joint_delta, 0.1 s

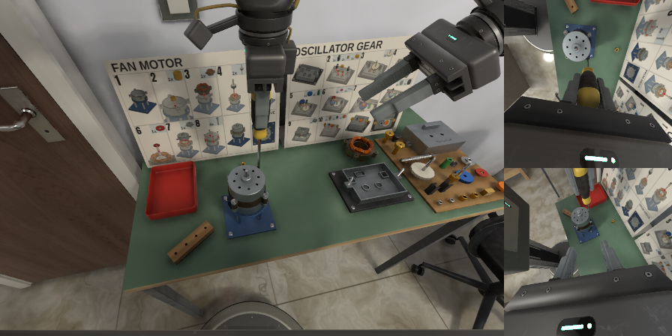R joints 130 59 -99 120 -49 44 91, 426 -196 316, 0 71 -71, 100 -1 0, 46. L joints 139 -2 -107 93 -67 48 100, 439 -15 283, 0 0 -100, 100 5 0, 29. Torso joints 617. Base. Head 0 50. Camera 128 0 508, 64 0 -77, 0 -100 0

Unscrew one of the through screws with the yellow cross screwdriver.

R499500500500500500499500 L528496462512560515186471 B500500500
